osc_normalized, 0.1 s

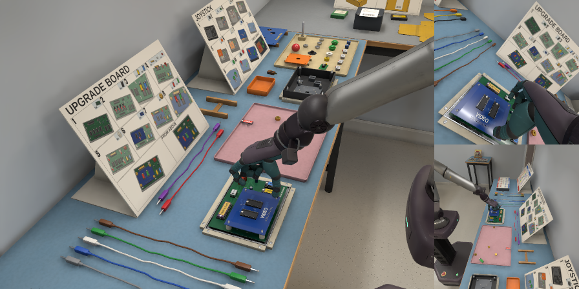R 486 170 70, -1 0 -100, 100 2 -1, 43, tips 15 4 125, 15 79 112, 6 44 74, -10 40 66, -21 39 59. Base. Camera 276 859 693, 33 -75 -57, -92 -39 -3

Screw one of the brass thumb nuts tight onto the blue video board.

[0.015, -0.134, -0.004, 0.000, 0.000, 0.000, 0.27, 0.000, 0.027, -0.039, 0.001, -0.027, 0.000, 0.000, 0.000, 0.000, 0.000, 0.000, 0.000, 0.000, 0.000, 0.000, 0.000, 0.000, 0.000]
